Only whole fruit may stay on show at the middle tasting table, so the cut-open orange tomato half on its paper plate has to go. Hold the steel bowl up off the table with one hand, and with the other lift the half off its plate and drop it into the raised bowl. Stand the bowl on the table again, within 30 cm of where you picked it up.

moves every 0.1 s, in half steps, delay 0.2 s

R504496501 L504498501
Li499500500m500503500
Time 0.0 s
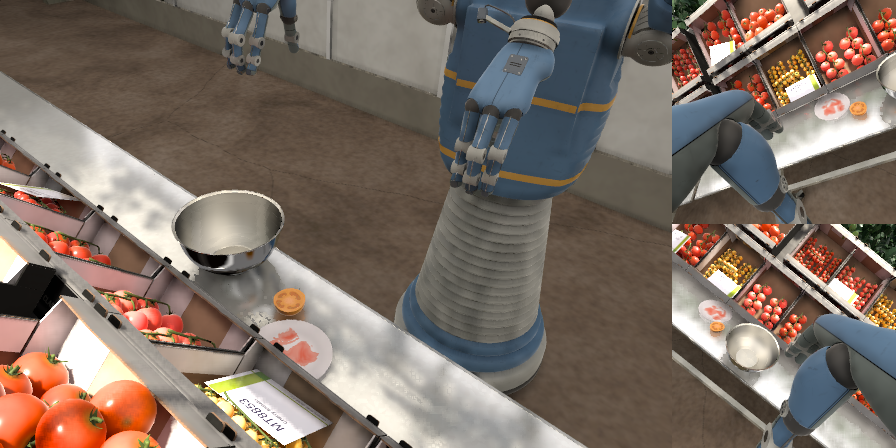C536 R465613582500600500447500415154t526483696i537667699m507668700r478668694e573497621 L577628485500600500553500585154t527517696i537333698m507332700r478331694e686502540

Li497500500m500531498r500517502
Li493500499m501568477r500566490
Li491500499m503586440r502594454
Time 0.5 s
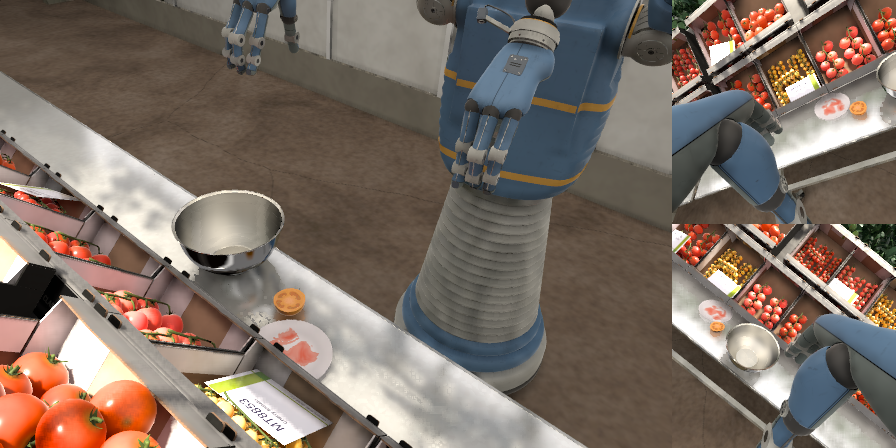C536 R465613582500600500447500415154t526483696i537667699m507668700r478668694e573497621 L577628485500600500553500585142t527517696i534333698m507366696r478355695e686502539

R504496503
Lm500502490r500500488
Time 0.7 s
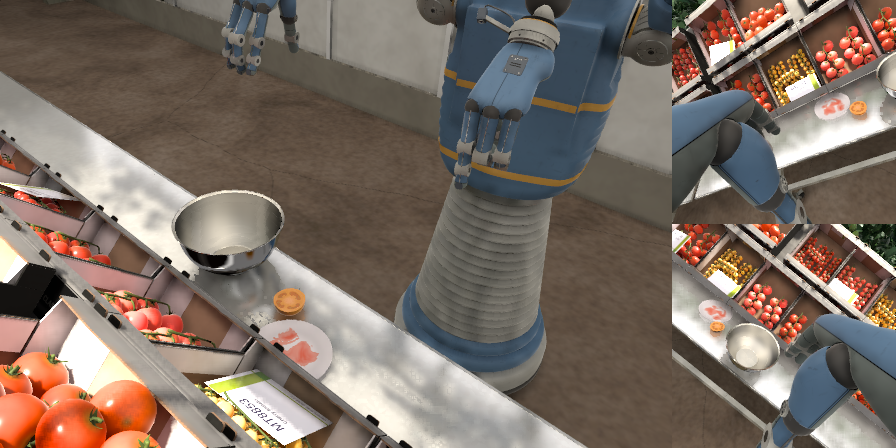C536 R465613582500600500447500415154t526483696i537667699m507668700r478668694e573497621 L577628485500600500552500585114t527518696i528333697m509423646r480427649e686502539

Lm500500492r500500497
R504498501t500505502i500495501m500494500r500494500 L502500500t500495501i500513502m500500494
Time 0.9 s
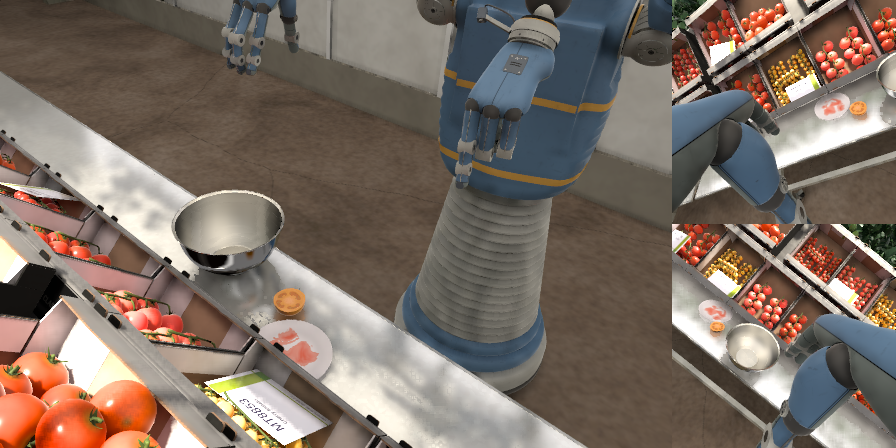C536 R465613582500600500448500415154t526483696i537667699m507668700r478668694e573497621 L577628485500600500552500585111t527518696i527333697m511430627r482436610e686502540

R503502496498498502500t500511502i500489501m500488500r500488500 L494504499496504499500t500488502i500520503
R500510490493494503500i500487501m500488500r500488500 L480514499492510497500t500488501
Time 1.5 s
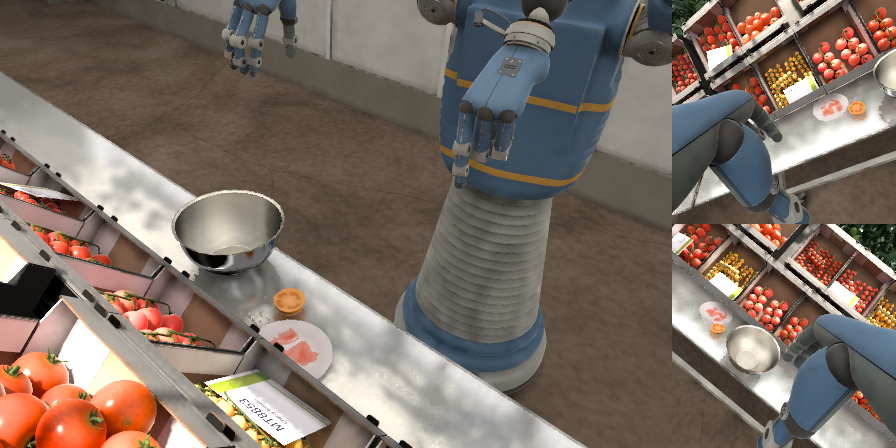C536 R465615580499600498450497414133t527495698i537652700m507655700r478655694e570497623 L575630484502600497556502583087t527504698i527353700m511430620r482436607e682502540

R474582443475480506500t500510500i500489500m500488500r500488500 L388584493471538489500t500490500i500504500
R475588437474480508500t500510500i500489500m500488500r500488500 L384586492471540489500t500489500
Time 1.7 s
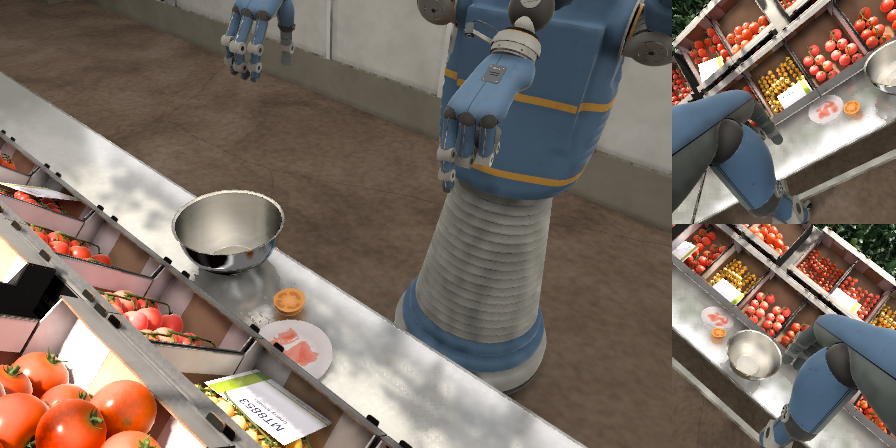C536 R463619577498600493454492412119t527501698i537645700m507646700r478647694e564496626 L569634483505600491563504577078t527499698i527361700m511430620r482436607e674504540

R476590435474480508500t500509500i500489500m500488500r500488500 L384586492471540491500t500501500e362582503
R474590433474482508500t500509500i500488500m500488500r500488500 L386586492471540493500t500493500i500511500m500500497r500500497e373590496
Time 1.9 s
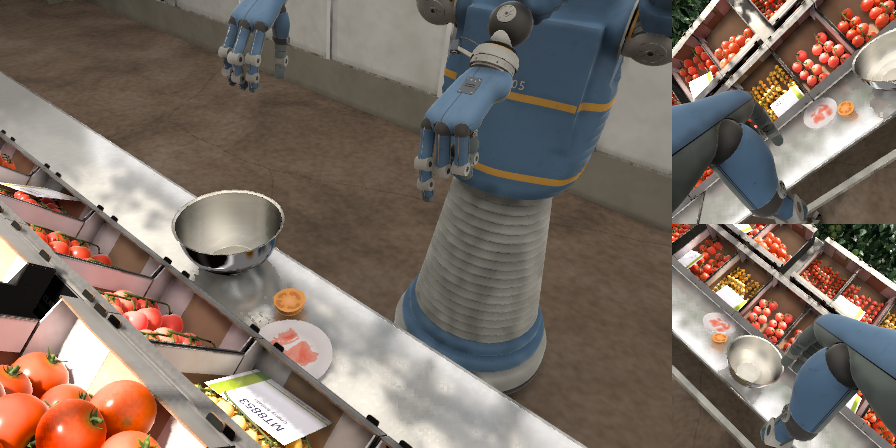C536 R461625573497599486459486410105t527508698i537638700m507639700r478639694e555497629 L560641482507598484571507570072t526494698i527362700m511430620r482436607e664508541

R474590433472482508500t500509500i500488500m500488500r500488500 L386586492471540493500t500497500i500501500m500501500r500500499e396606465
R474592433472482508500t500509500i500495500m500495500r500495500 L384586494471540493500t500497500m500500501r500500501e412620444
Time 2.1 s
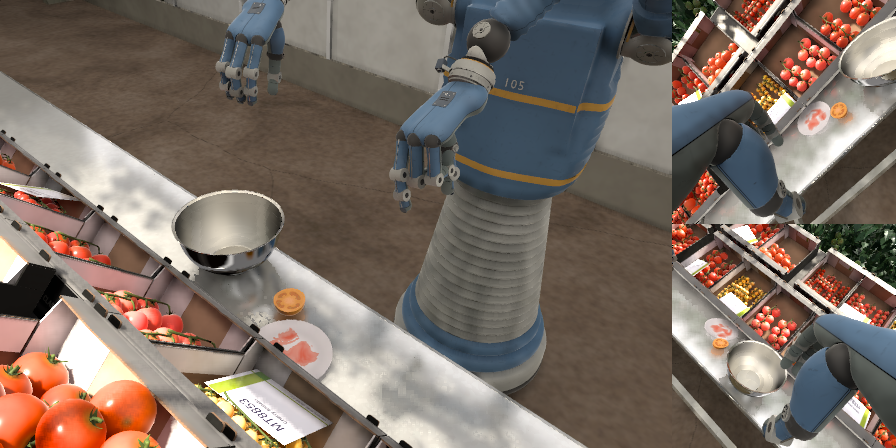C536 R458633567496598480464480409092t527513698i537631700m507632700r478632694e544500630 L550648481509597476579508561066t527489698i527364700m511430620r482436607e653514542

R473594437472480508500t500510500i500495500m500495500r500496500 L384586492469540491500t500499500r500500502e429634424
R473596439474480508500t500499500i500499500m500499500r500498500 L384588492471540493500r500500501e438646417
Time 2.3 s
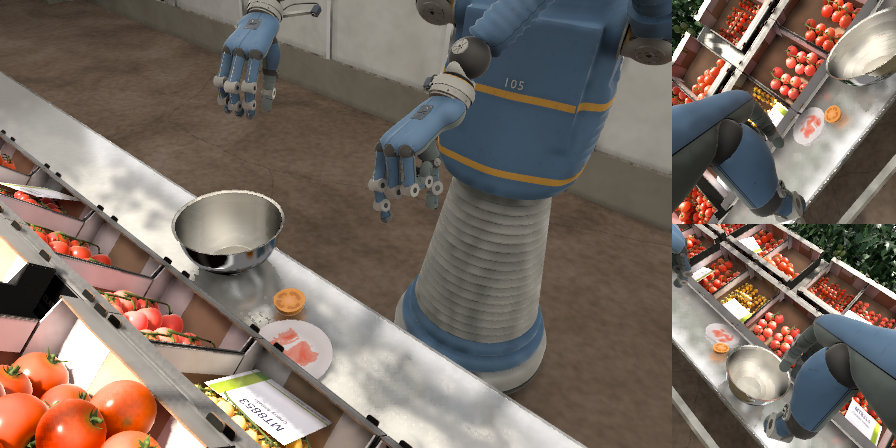C536 R456640561496596473469473409079t527519698i537624700m507624700r478624694e534505630 L541655480509594468585510552061t527487698i527370700m511430618r482436605e644520542

R475598441474482508500t500506499i500492499m500495499 L386588488471540493500e441652424
R480602446474482508500t500504500i500499500m500499500 L386588488471542493500e444660431
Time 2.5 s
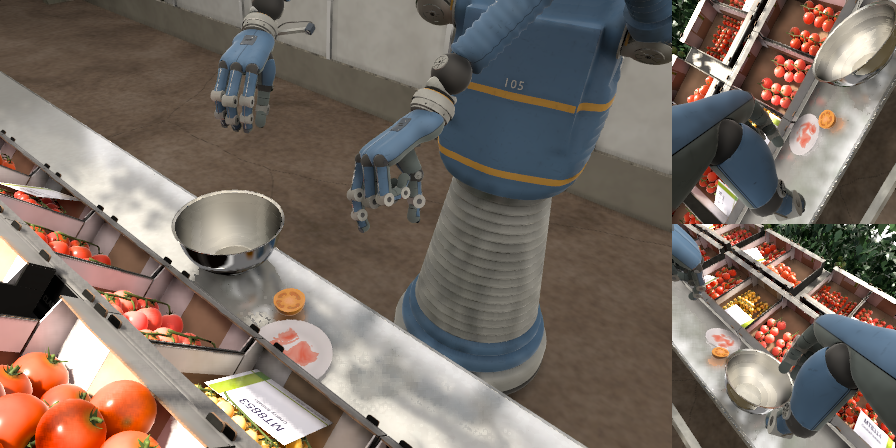C536 R454647556496594466475466409071t527525698i537622700m507622700r478622694e524511630 L532662479508591460590510542063t527487698i527366700m511430620r482436607e638529537

R483606451472482508500 L391590485471542493500e449668437
R487608455472482508500t500505500i500499500m500499500 L396592478471542493500e451672452
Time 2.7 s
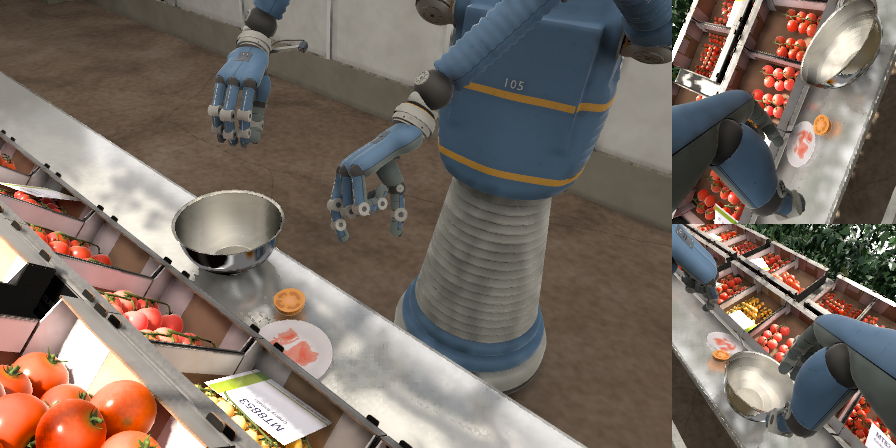C536 R451655550496592460481460410069t527525698i537619700m507620699r478620694e514520628 L522669477507588452595510531063t527486698i527365700m511430620r482436607e633539532

R490610462474482508500t500501500i500501500m500501500 L408598465473542494500e461680453
R495604469479486507500m500501500 L425598450473540494500e467674464
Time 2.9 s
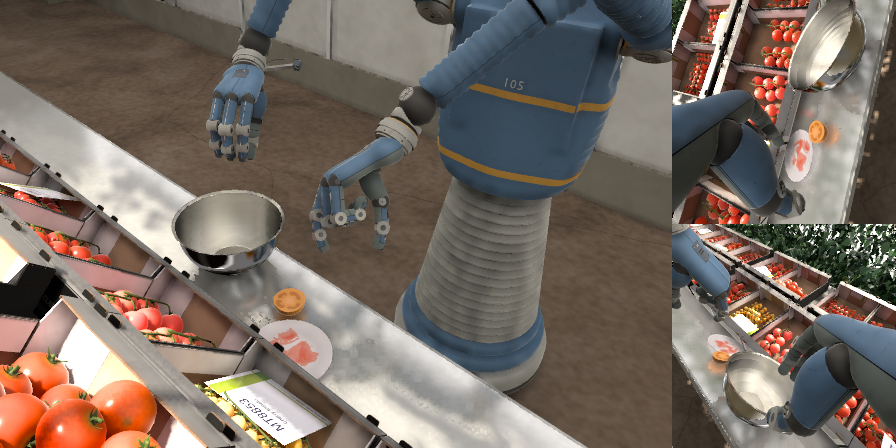C536 R450663545497589454486454412063t527530698i537618700m507619699r478620694e505529627 L513676476504584445598508520063t527486698i527365700m511430620r482436607e629550528

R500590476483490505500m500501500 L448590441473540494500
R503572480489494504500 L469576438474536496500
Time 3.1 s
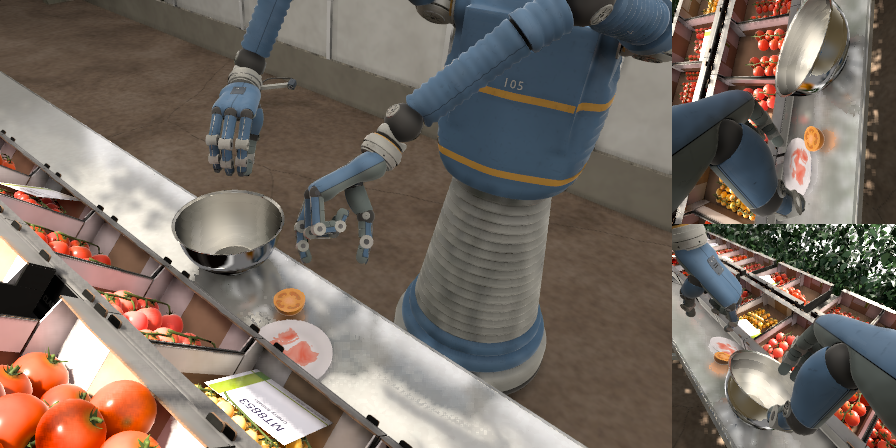C536 R448672542498585448492448415060t527531698i537617700m507618699r478620694e497540626 L505683473501579439599506509063t527486698i527365700m511430620r482436607e625562525

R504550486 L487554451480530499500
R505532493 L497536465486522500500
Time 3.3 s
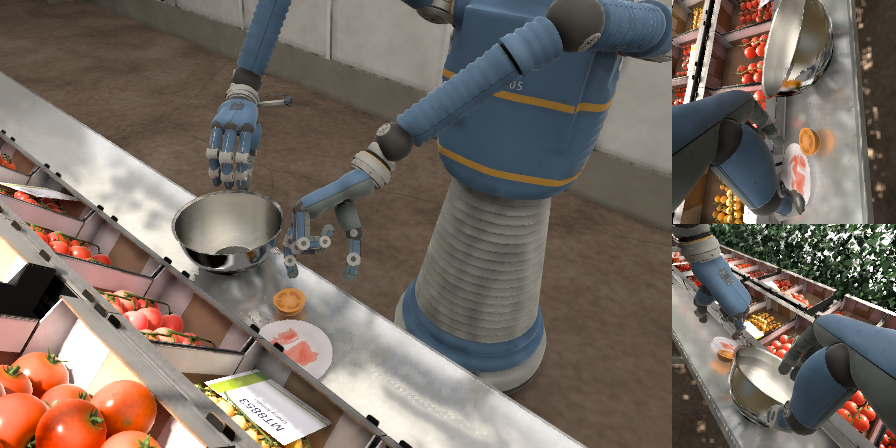C536 R448680539498583444496444418062t527531698i537619700m507619699r478620694e492549625 L499691469497575434600502498063t527486698i527365700m511430620r482436607e623574523

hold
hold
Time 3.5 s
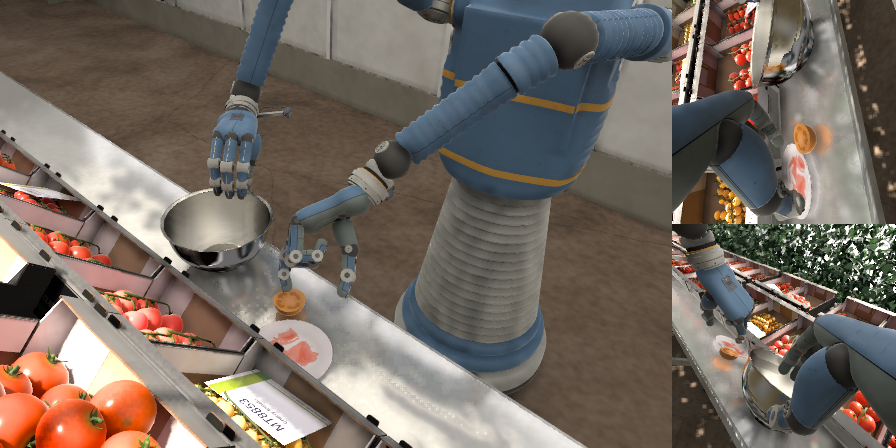C536 R448685537498581442498442419062t527531698i537619700m507619699r478620694e490555624 L497696464492571430599500489063t527486698i527365700m511430620r482436607e622581522

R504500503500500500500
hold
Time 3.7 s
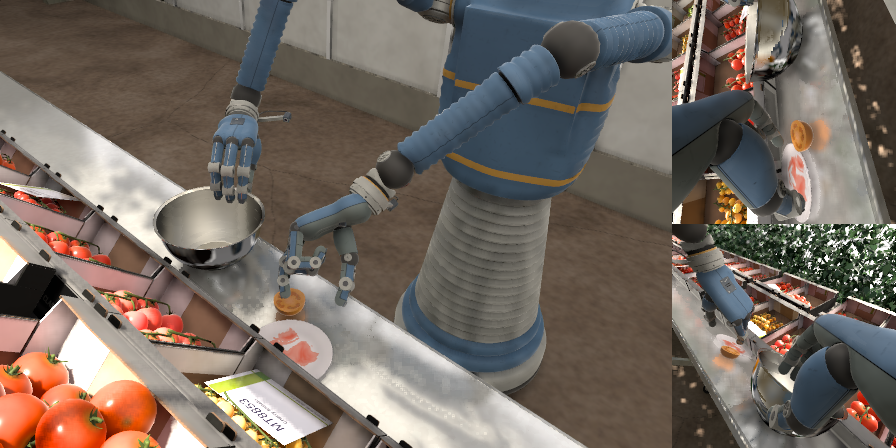C536 R448687537498581441498441419062t527531698i537619700m507619699r478620694e489557624 L496699462489569428599499484063t527486698i527365700m511430620r482436607e623584520

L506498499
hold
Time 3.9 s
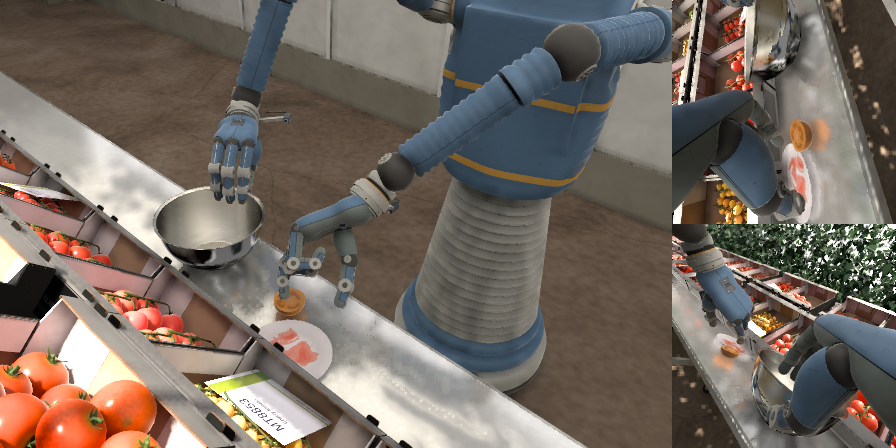C536 R448687537498581441498441419062t527531698i537619700m507619699r478620694e489558624 L496699462488568428599500483063t527486698i527365700m511430620r482436607e624585520

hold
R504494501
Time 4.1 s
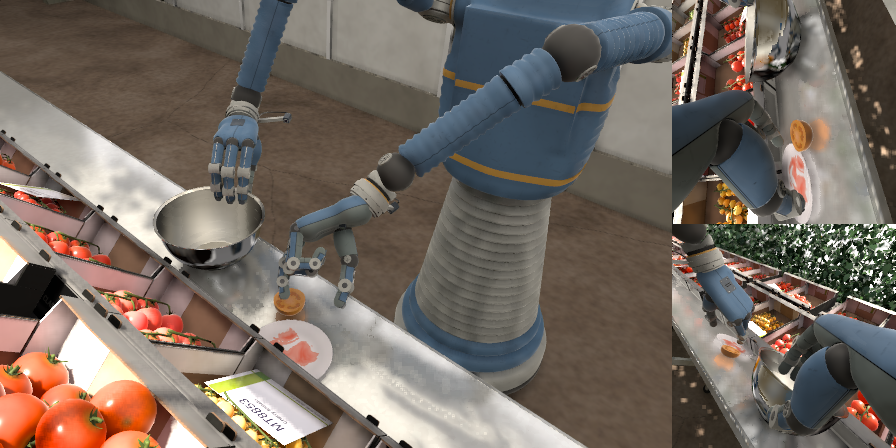C536 R448688537498581441498441419062t527531698i537619700m507619699r478620694e489558624 L496699461488568428599500483063t527486698i527365700m511430620r482436607e624585519

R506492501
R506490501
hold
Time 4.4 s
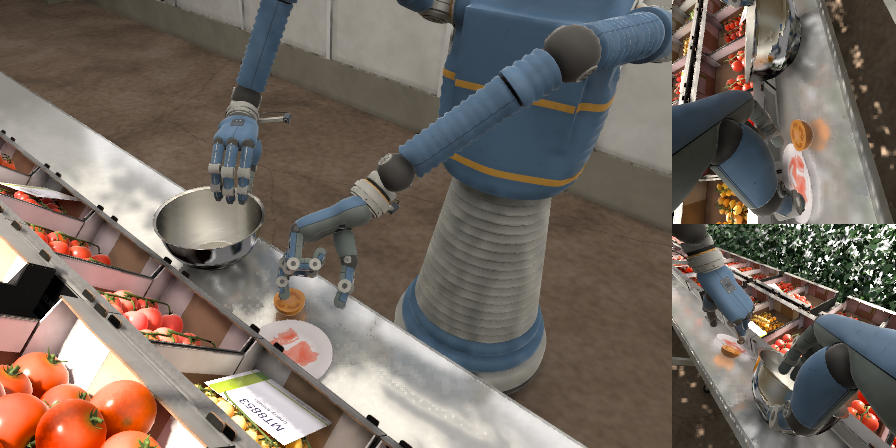C536 R448688537498581441498441419062t527531698i537619700m507619699r478620694e489558624 L496699461488568428599500483063t527486698i527365700m511430620r482436607e624585519

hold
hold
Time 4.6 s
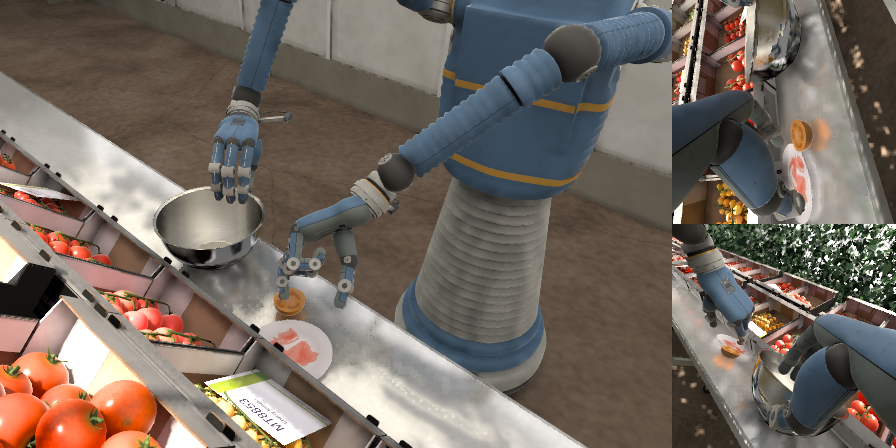C536 R448687537498581441498441419062t527531698i537619700m507619699r478620694e489557624 L496699461488568428599500483063t527486698i527365700m511430620r482436607e624585519

R498502502t500502500i500498500m500499500r500498500
R490510502t500511500i500490500m500490500r500490500
R475524504t500512500i500488500m500488500r500488500
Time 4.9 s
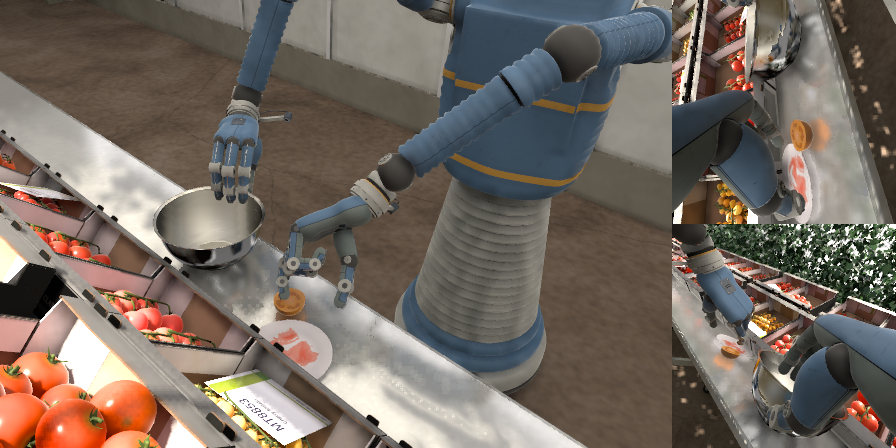C536 R448687537498581441498441419062t527531698i537619700m507619699r478620694e489557624 L496699461488568428599500483063t527486698i527365700m511430620r482436607e624585519

R463538506t500511500i500489500m500488500r500489500
R452546507t500503499i500498500m500499500
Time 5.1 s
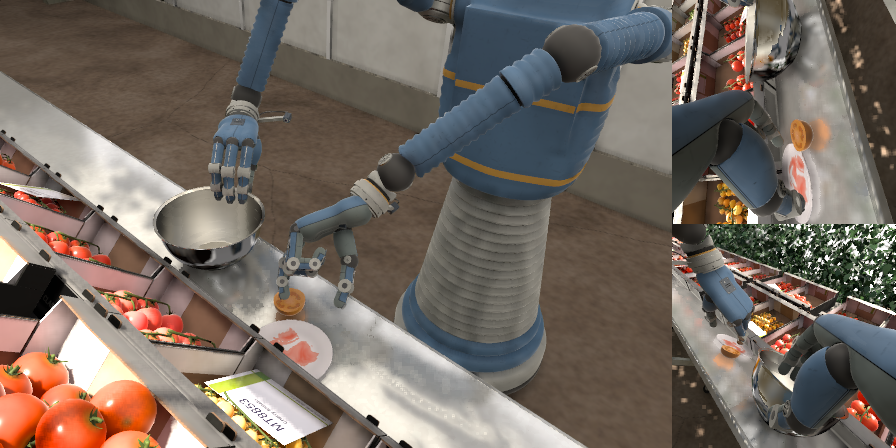C536 R448688537498581441498441419057t527533698i537616700m507617699r478617694e489558624 L496699461488568428599500483063t527486698i527365700m511430620r482436607e624585519

R450548506t500512497i500493498m500498499r500497500
R459538506t501522494i500488497m500495498
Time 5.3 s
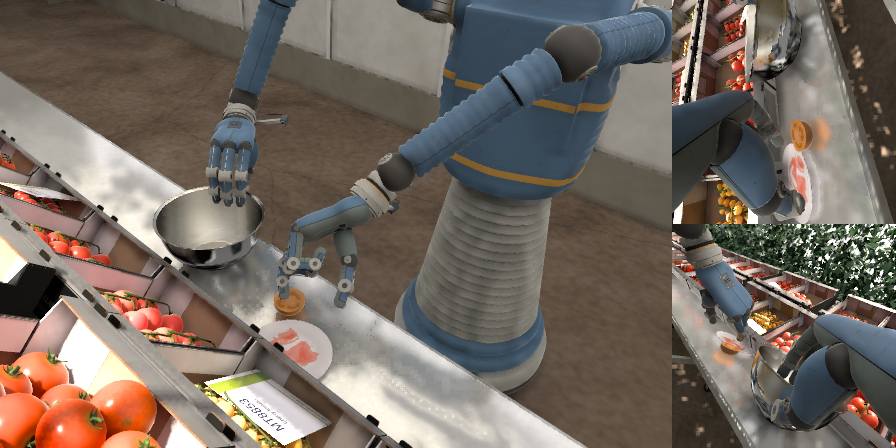C536 R445690537499581442498442419040t527542698i537607700m507608699r478608694e488561623 L496699461488568428599500483063t527486698i527365700m511430620r482436607e624585519

R471526506t500499500i500499500m500499500
R485512504t500503500i500497500m500497500
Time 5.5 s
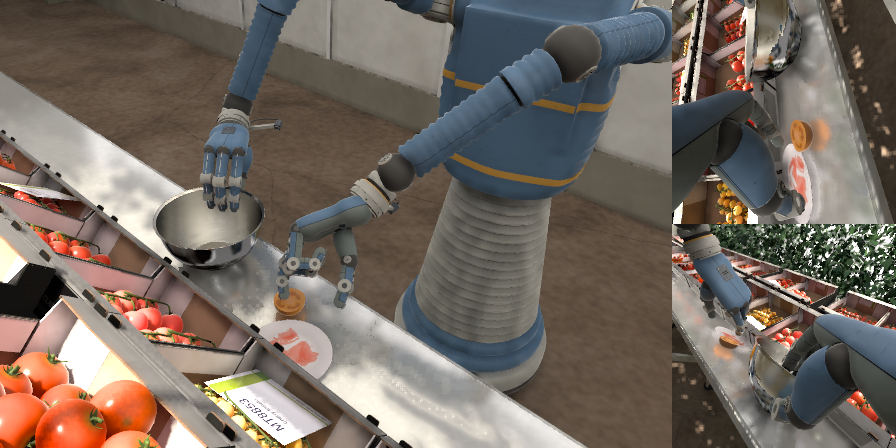C536 R441695538499581442498442419037t527545697i537606699m507608699r478606694e486567623 L496699461488568428599500483063t527486698i527365700m511430620r482436607e624585519

Rt499487504i500506502m500501502
Rt499494502i500503501
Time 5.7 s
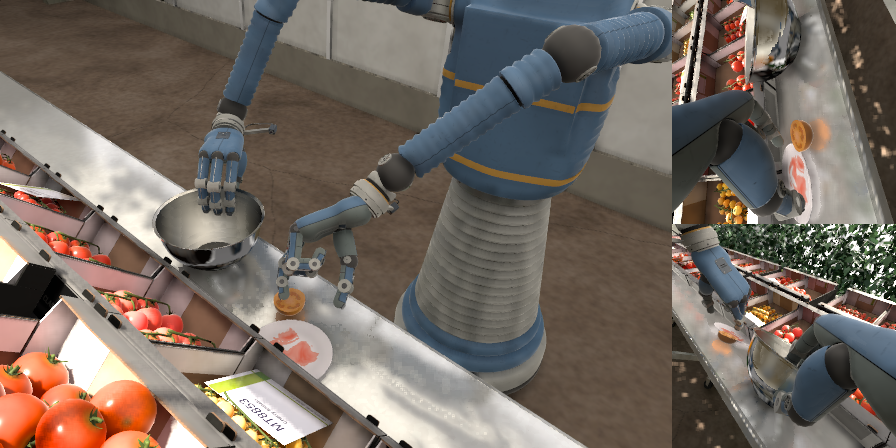C536 R437698538499581441498441419018t528557694i537598698m507604698r478606694e485571623 L496699461488568428599500483063t527486698i527365700m511430620r482436607e624585519

hold
hold
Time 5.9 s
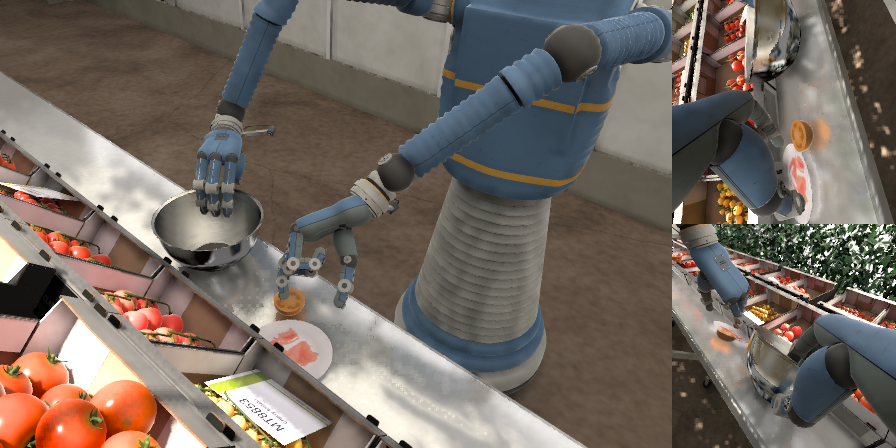C536 R436699538499581441498441419025t527551696i537601699m507604699r478606694e484572623 L496699461488568428599500483063t527486698i527365700m511430620r482436607e624585519

Rt500505500i500495500m500494499r500495500
Ri500495500
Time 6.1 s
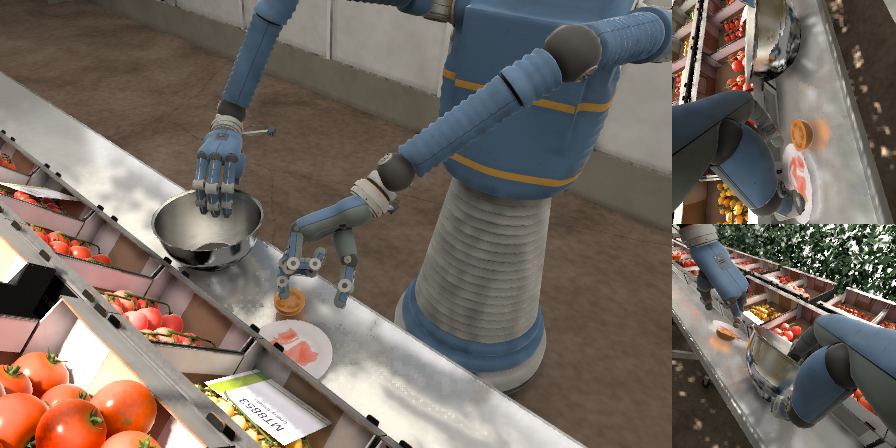C536 R436699538498581441498441419033t526546698i537604700m507605700r478606694e484572623 L496699461488568428599500483063t527486698i527365700m511430620r482436607e624585519

Rt500505500i500495500m500494500r500495500
Rt500504500i500495500m500496500r500495500
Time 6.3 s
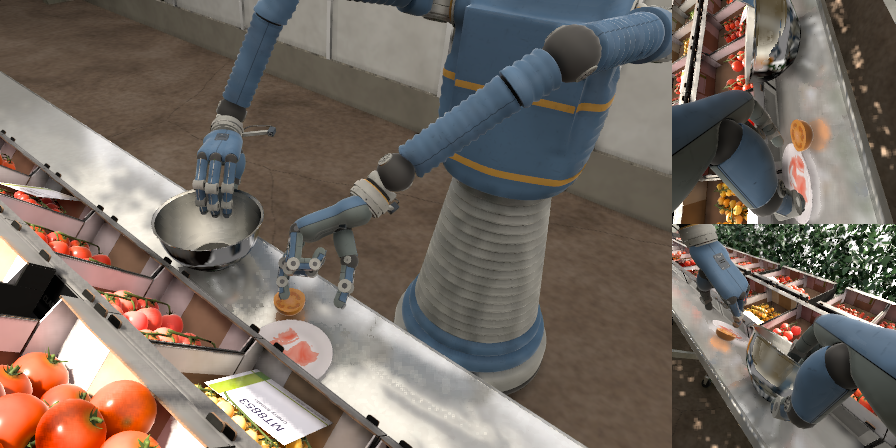C536 R436699538498581441498441419032t526546698i537604700m507604700r478605694e484572623 L496699461488568428599500483063t527486698i527365700m511430620r482436607e624585519

Rt500504500i500495500m500496500r500495500
Rt500504500i500495500m500495500r500495500
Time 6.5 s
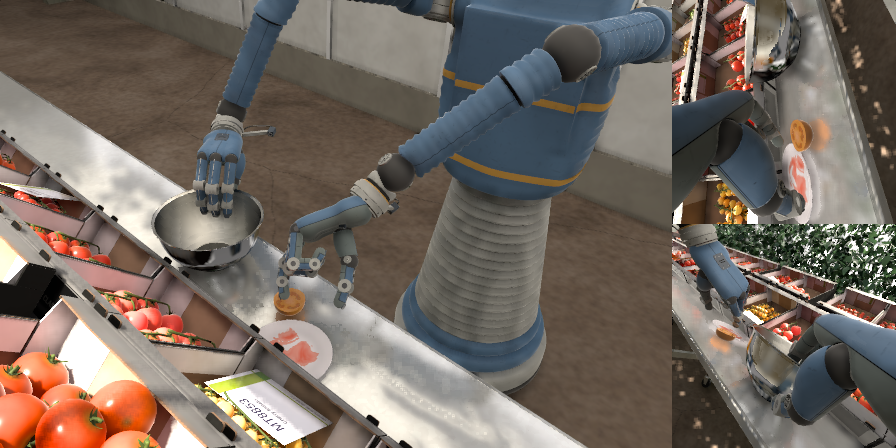C536 R436699538498581441498441419023t526550698i537600700m507599699r478601694e484572623 L496699461488568428599500483063t527486698i527365700m511430620r482436607e624585519

Rt500504500i500495500m500495500r500495500
Rt500504500i500495500m500495500r500495500
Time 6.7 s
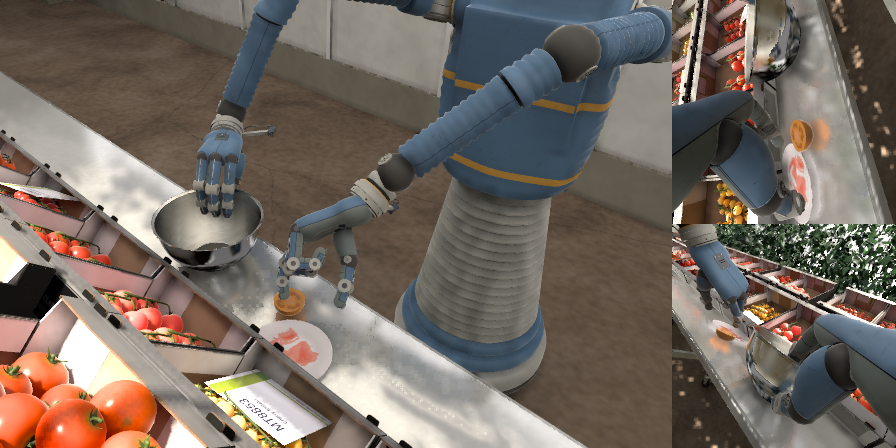C536 R436699538498581441498441419019t526552698i537596700m507597699r478598694e484572623 L496699461488568428599500483063t527486698i527365700m511430620r482436607e624585519

Rt500504500i500495500m500495500r500495500
Rt500504500i500494500m500495500r500499500
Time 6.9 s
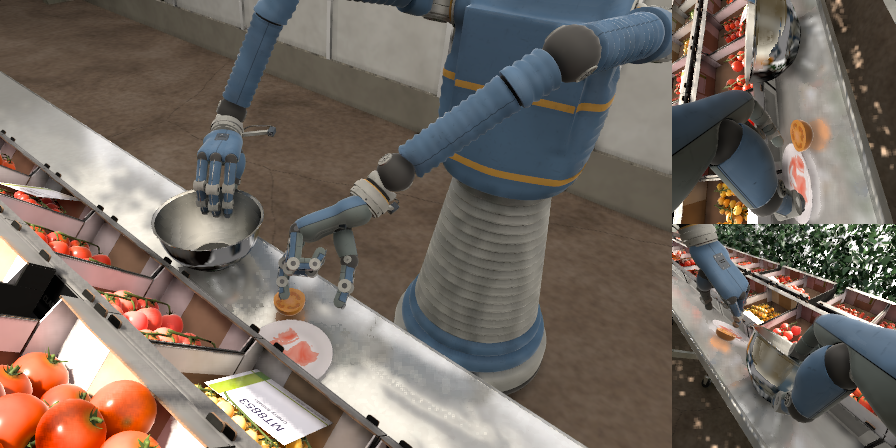C536 R436699538498581441498441419013t527555698i537594700m507594700r478595694e484572623 L496699461488568428599500483063t527486698i527365700m511430620r482436607e624585519

R504496503t500504500i500494500m500495500
Rt500504500i500495500m500495500
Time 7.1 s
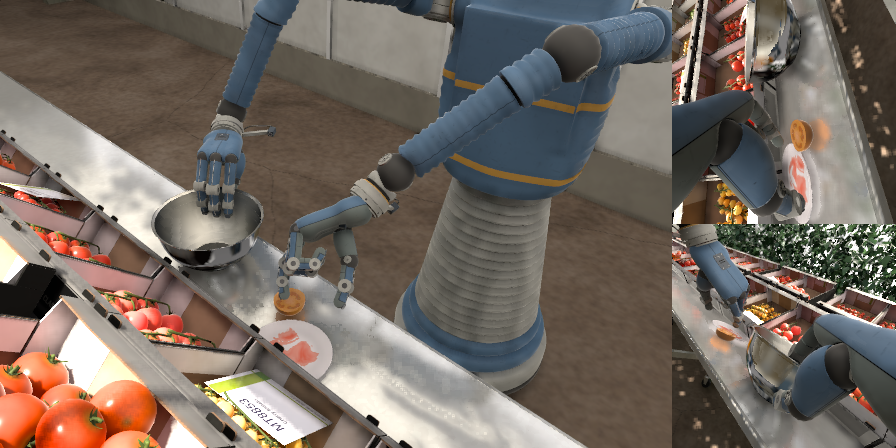C536 R436699538498581441498441419008t527557698i537591700m507591700r478592694e484572623 L496699461488568428599500483063t527486698i527365700m511430620r482436607e624585519

Rt500505498i500497498m500499499r500499499 L508498501
Rt501516494i500492496m500498498r500497499
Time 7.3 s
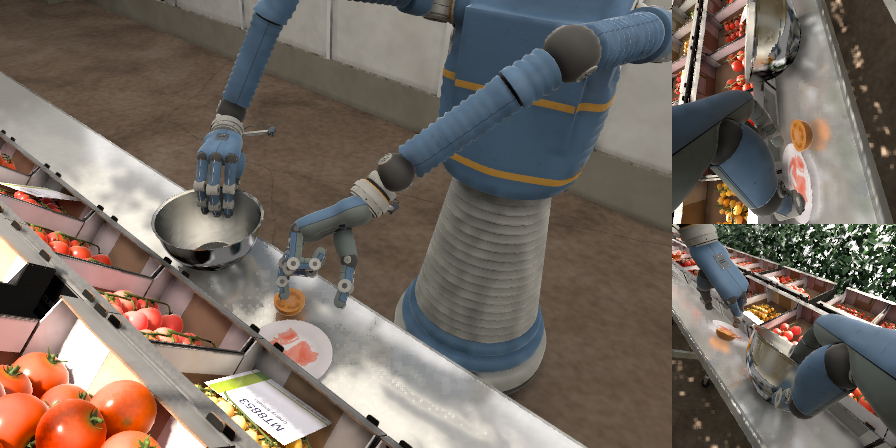C536 R436699538498581441498441419003t527559698i537588700m507588700r478592694e484572623 L496699461488568428599500483063t527486698i527365700m511430620r482436607e624585519

Rt503526490i499486494m500496497r500496499
Rt503528489i499484494m500494497r500496499
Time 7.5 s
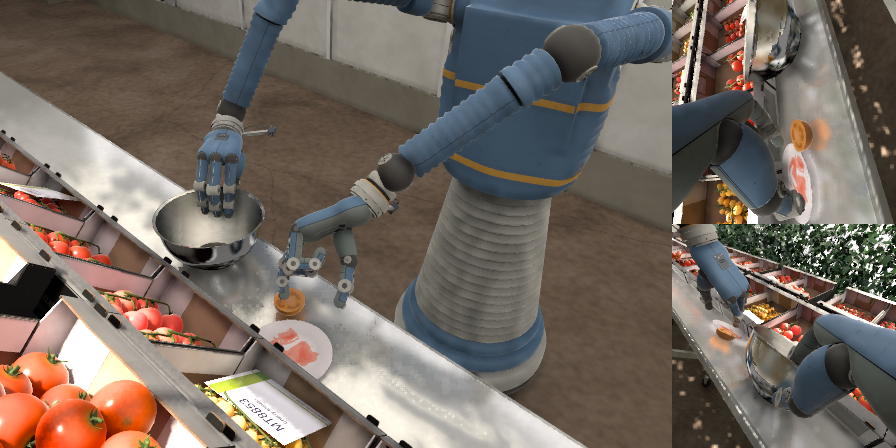C536 R436699538498581442498442419001t527559698i537586700m507585699r478592694e484572623 L496699461488568428599500483063t527486698i527365700m511430620r482436607e624585519

R504490501t503527490
R502482500i499484494r501496498
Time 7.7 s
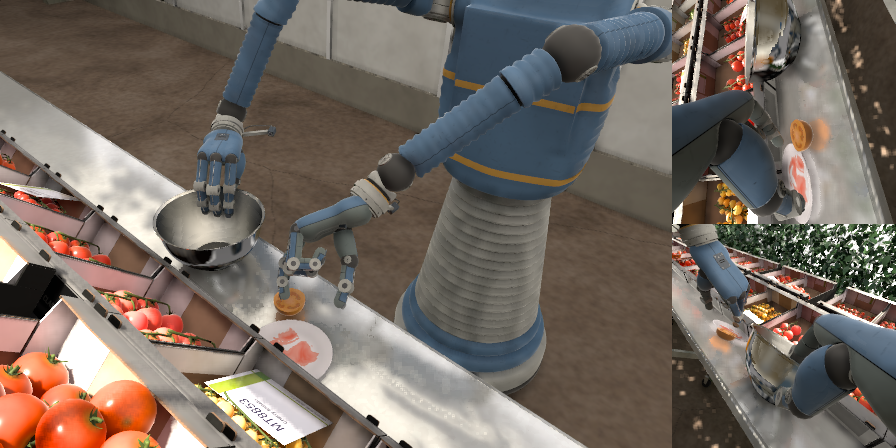C536 R436699538498581442498442419000t527562697i537586699m507585698r478592694e484572623 L496699461488568428599500483063t527486698i527365700m511430620r482436607e624585519

R504464501 L503498505
R506442501498500500500 L496498512
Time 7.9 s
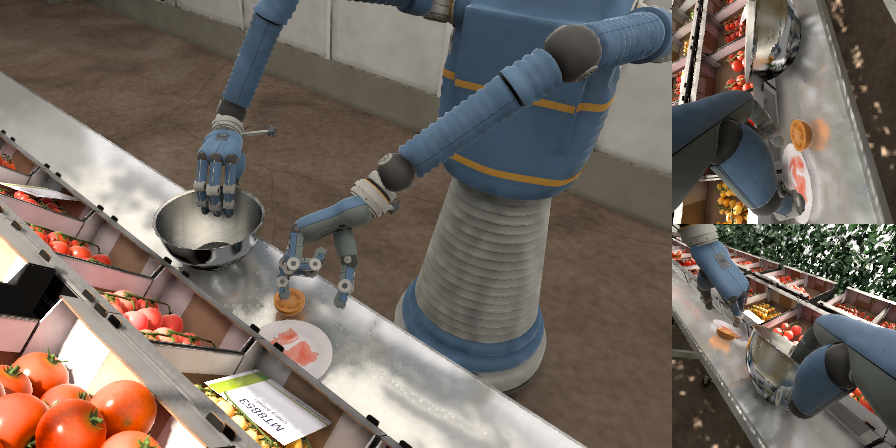C536 R436699538498581442498442419000t527562697i537586699m507585698r478591694e484572623 L496699461488568428599500483063t527486698i527365700m511430620r482436607e624585519

R514418504r500498499 L484500526e474532526
R522398512 L467502541e468546534
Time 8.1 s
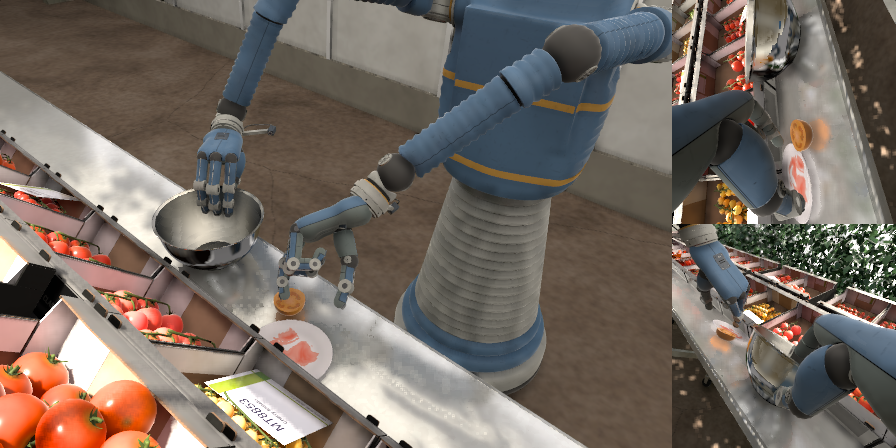C536 R436698538498581442498442419000t527562697i536586699m507584698r478590693e485571623 L496699461488568428599500483063t527486698i527365700m511430620r482436607e624585519

R530392517 L453512553e461568540
R535400522e513454510 L445528556498502500500e456596546
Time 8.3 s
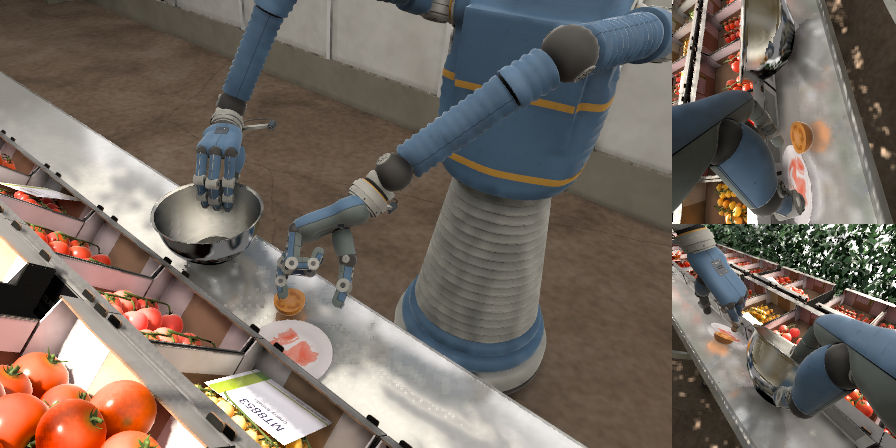C536 R437693539498581442497442419000t527562697i536586699m507584698r478590693e486566624 L494699462488569428599500483063t527486698i527365700m511430620r482436607e623585520

R533420519e516450515 L451542543e466614539
R528444515 L469550517e478618527
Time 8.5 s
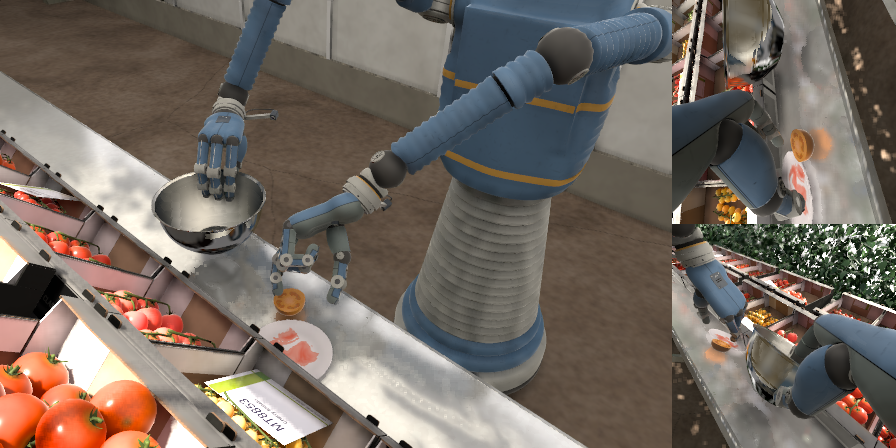C536 R439685540498581442497442419000t527562697i536586699m507584698r478591693e488558626 L491699466488569428599500484063t527486698i527365700m511430620r482436607e621588522

R519462507 L488546496e487600518
L502538486
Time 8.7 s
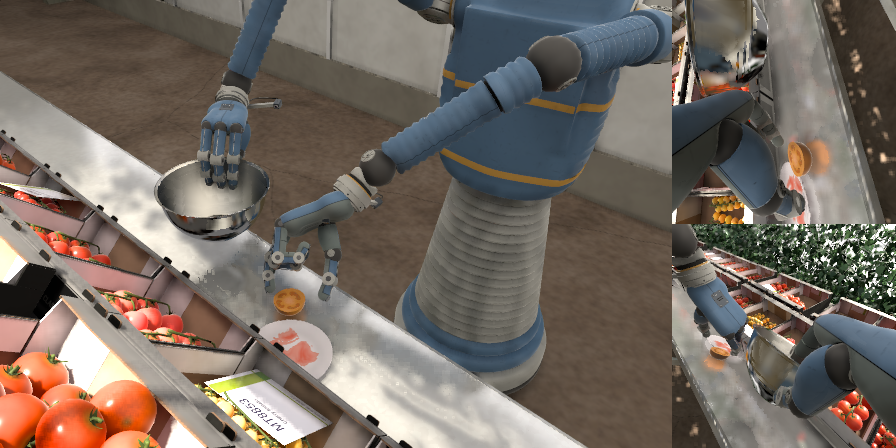C536 R441678541498581442497442419000t527562697i536586699m507584698r478591693e490551627 L486703470489569428599499483063t527486698i527365700m511430620r482436607e618594525

R508488501 L506528491
hold
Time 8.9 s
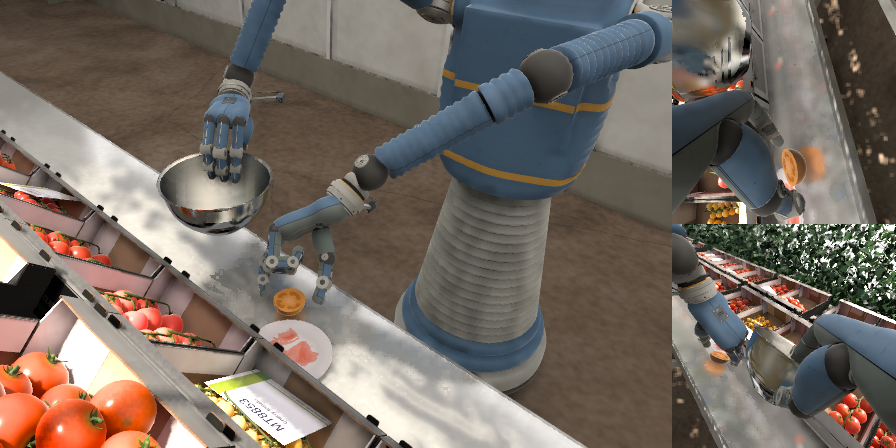C536 R443675542498581442497442419000t527562697i536586699m507584698r478591693e492548628 L484707470489568428599498484063t527486698i527365700m511430620r482436607e617601527

L506504501500500502500
R504494503
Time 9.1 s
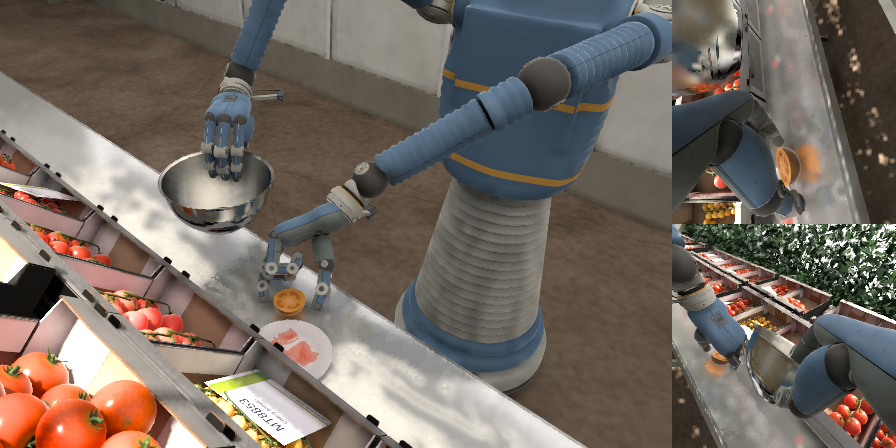C536 R443674542498582442497442418000t527562697i536586699m507584698r478591693e492547628 L484710469489568428599499483063t527486698i527365700m511430620r482436607e617605527

R504494503496500501500 L510496504
hold
